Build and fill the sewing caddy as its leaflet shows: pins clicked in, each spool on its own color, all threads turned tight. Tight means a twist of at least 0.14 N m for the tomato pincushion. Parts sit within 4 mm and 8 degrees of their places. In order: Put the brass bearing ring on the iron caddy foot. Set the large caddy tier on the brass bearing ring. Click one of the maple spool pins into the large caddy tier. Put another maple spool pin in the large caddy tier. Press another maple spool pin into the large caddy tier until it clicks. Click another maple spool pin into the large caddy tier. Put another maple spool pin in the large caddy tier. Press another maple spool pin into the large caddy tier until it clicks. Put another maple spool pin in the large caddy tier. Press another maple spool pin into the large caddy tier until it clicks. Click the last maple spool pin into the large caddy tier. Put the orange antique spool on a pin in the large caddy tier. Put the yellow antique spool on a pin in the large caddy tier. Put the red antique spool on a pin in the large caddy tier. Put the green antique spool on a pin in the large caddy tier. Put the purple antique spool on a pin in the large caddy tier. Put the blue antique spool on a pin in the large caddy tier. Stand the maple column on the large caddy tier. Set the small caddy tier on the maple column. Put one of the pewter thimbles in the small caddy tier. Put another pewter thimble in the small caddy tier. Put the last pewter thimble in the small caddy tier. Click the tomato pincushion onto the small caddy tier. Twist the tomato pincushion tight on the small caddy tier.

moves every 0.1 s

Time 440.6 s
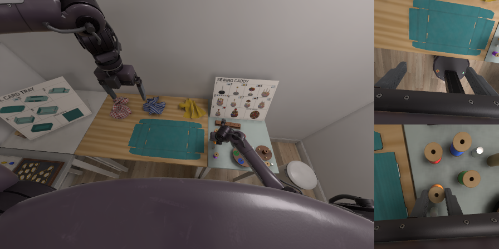C558 R549697339504596526599500484030e580619245 L442593338500600500600500495110e394509282

R502490499
R507479498500503501500
R516470495500507500500
R528468490500512500500
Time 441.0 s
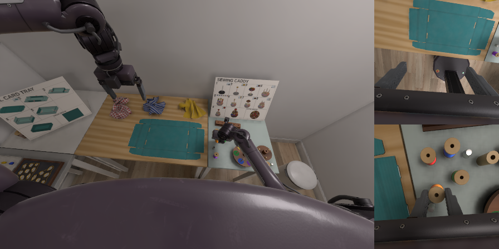C558 R553689338505596526598500479030e579620241 L442593338500600500600500495110e394509282

R537471488500516500500
R541476487499519500500
R541480487499519500500
R540482488500518500500
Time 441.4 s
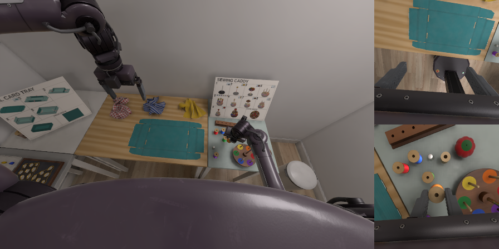C558 R569678332511597523589501454030e574622233 L442593338500600500600500495110e394509282

R540481488500519499500
R540480487500519499500
R541481486500518500500
R542483487500516500500
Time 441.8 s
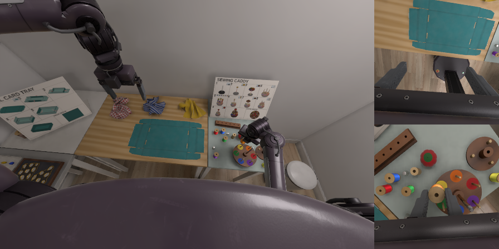C558 R588669327517597519572501431030e567623230 L442593338500600500600500495110e394509282

R539486488500513500500
R527494491500508499500
R515502495
R507503497
